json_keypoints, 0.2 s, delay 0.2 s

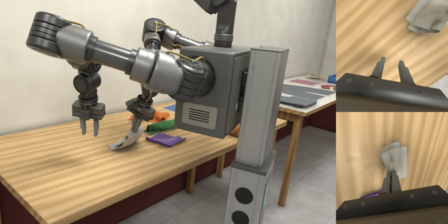R 402 -7 890, 31 0 -95, 95 0 31, 2. L 468 202 922, 10 -18 -98, -94 -34 -4, 37. Base. Camera -280 1061 1346, 42 -86 -28, -89 -46 7
{"right": {"points": [365.2, -6.9, 1003.9, 391.7, -6.9, 886.3, 412.8, -6.8, 893.2]}, "left": {"points": [455.9, 224.0, 1039.3, 441.7, 192.7, 920.9, 494.9, 212.0, 922.9]}, "base": [0.0, 0.0, 0.000]}

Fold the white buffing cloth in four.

{"right": {"points": [341.4, -7.6, 991.7, 365.1, -7.6, 873.4, 388.1, -7.5, 880.5]}, "left": {"points": [456.2, 223.6, 1039.1, 442.0, 192.4, 920.7, 495.2, 211.7, 922.7]}}
